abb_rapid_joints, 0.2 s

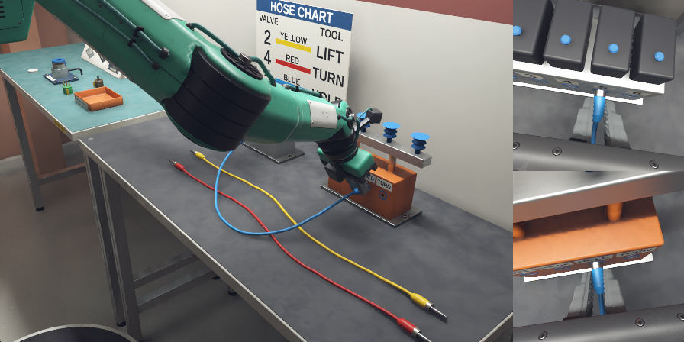R joints 32 56 -58 83 43 -41 -145, 637 -454 68, 52 0 -85, 0 -100 0, 14. L joints 62 0 -105 68 -147 64 90, 635 -90 68, 52 1 -86, 0 -100 -1, 13. Torso joints 880. Base. Camera -84 -1027 581, 54 70 -47, 79 -61 0
T_ROB_R: MoveAbsJ [32.0,55.9,-58.0,83.1,42.9,-40.6,-144.8], vmax, fine, tool0;
T_ROB_R: g_MoveTo 13.6;
T_ROB_L: MoveAbsJ [62.1,0.5,-104.7,68.0,-146.6,63.6,90.1], vmax, fine, tool0;
T_ROB_L: g_MoveTo 13.3;
Set_torso [880.0];
Set_base [0.0,0.0,0.0];

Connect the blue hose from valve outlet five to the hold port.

T_ROB_R: MoveAbsJ [31.9,56.0,-57.9,83.3,43.1,-40.2,-144.7], vmax, fine, tool0;
T_ROB_R: g_MoveTo 33.6;
T_ROB_L: MoveAbsJ [62.1,0.5,-104.7,68.1,-146.5,63.7,90.1], vmax, fine, tool0;
T_ROB_L: g_MoveTo 34.3;
Set_base [-0.1,0.0,0.0];
